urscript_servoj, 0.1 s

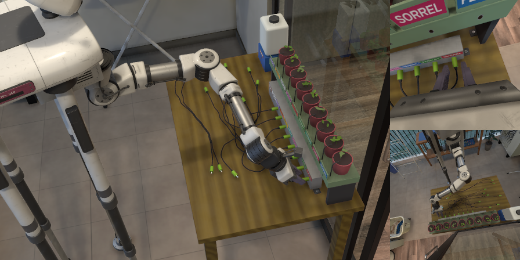R joints 7 88 106 90 -47 -70 -92, 708 -474 49, 59 -21 -78, -34 -94 0, 29. Torso joints 669. Base. Camera 37 -1233 1335, 27 64 -72, 88 -47 -10
servoj([0.1291, 1.5315, 1.8532, 1.5737, -0.8243, -1.2250, -1.5987])
rq_move(189)
set_torso([0.669])
set_base([0.000, 0.000, 0.0000])

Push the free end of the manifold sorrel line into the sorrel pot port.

servoj([0.0528, 1.5846, 1.8461, 1.7120, -0.8507, -1.1904, -1.5288])
set_base([0.000, 0.000, 0.0001])
